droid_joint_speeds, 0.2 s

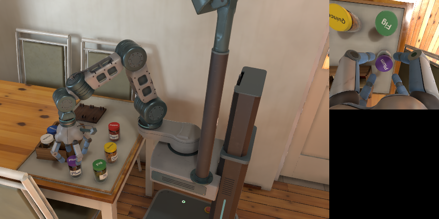R joints -5 -45 11 112 0 57 -8, 446 281 119, 0 0 -100, 53 85 0, 71, tips 0 -45 158, 46 0 157, 0 45 157, -46 0 157. Torso joints 481. Base. Camera -197 1016 951, 28 -79 -55, -93 -36 4

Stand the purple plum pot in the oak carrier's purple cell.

[0.00, 0.00, 0.11, 0.07, 0.00, -0.18, 0.00, 0.69, 0.000, 0.060, 0.000, -0.054, 0.000, 0.001, 0.000, -0.058, 0.000, 0.065, 0.000, 0.001, 0.000, 0.000, 0.000, 0.00]
